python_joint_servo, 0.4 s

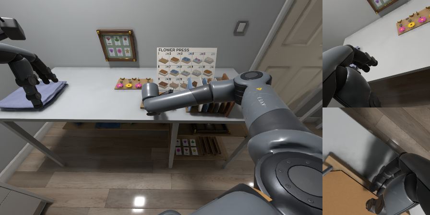R joints 73 59 -87 107 55 -72 -83, 641 -214 55, 81 -37 -45, -42 17 -89, 13, tips 17 32 124, 25 62 125, 6 61 125, -13 40 66. L joints 68 73 -29 131 79 -101 67, 497 162 355, 0 0 -100, -100 0 0, 96, tips 17 13 122, 29 -106 123, 6 -107 125, -18 -107 121. Torso joints 586. Base. Head -22 43. Camera 127 -31 546, 67 -27 -69, -37 -93 0
right.servo_j([1.277, 1.034, -1.526, 1.872, 0.966, -1.255, -1.448])
right.gripper.move(0.013)
right.move_thumb(0.017, 0.032, 0.124)
right.move_index(0.025, 0.062, 0.125)
right.move_middle(0.006, 0.061, 0.125)
right.move_ring(-0.013, 0.040, 0.066)
left.servo_j([1.191, 1.282, -0.505, 2.291, 1.377, -1.768, 1.174])
left.gripper.move(0.096)
left.move_thumb(0.017, 0.013, 0.122)
left.move_index(0.029, -0.106, 0.123)
left.move_middle(0.006, -0.107, 0.125)
left.move_ring(-0.018, -0.107, 0.121)
torso.move(0.586)
base.move(0.000, 0.000, 0.000)
head.move(-0.382, 0.757)

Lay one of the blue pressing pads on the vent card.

right.servo_j([1.311, 1.077, -1.491, 1.961, 1.009, -1.320, -1.433])
right.move_index(0.025, 0.063, 0.125)
left.servo_j([1.191, 1.281, -0.507, 2.290, 1.376, -1.768, 1.174])
